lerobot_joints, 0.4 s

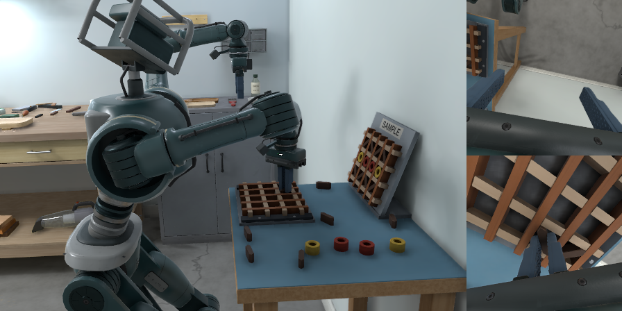R joints 105 -2 -106 82 108 -76 35, 417 87 43, 0 0 -100, -70 71 0, 11. L joints 14 129 6 108 133 -98 18, 306 393 280, 0 0 -100, 0 100 0, 110. Torso joints 325. Base. Camera 235 -1035 491, 3 96 -29, 100 -4 -3
{"right_j1.pos": 105.3, "right_j2.pos": -2.1, "right_j3.pos": -106.0, "right_j4.pos": 82.4, "right_j5.pos": 107.9, "right_j6.pos": -76.3, "right_j7.pos": 35.4, "right_grip.pos": 10, "left_j1.pos": 14.4, "left_j2.pos": 128.6, "left_j3.pos": 6.5, "left_j4.pos": 107.5, "left_j5.pos": 133.1, "left_j6.pos": -97.7, "left_j7.pos": 17.8, "left_grip.pos": 100, "t1.pos": 325.3, "forward.pos": 0.0, "left.pos": 0.0, "turn_left.pos": 0.0}

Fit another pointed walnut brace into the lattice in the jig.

{"right_j1.pos": 105.8, "right_j2.pos": -2.0, "right_j3.pos": -105.5, "right_j4.pos": 82.5, "right_j5.pos": 108.3, "right_j6.pos": -76.9, "right_j7.pos": 35.4, "right_grip.pos": 23, "left_j1.pos": 14.3, "left_j2.pos": 128.7, "left_j3.pos": 6.5, "left_j4.pos": 107.4, "left_j5.pos": 133.1, "left_j6.pos": -97.7, "left_j7.pos": 17.8, "left_grip.pos": 100, "t1.pos": 325.2, "forward.pos": 0.0, "left.pos": -0.2, "turn_left.pos": 0.0}
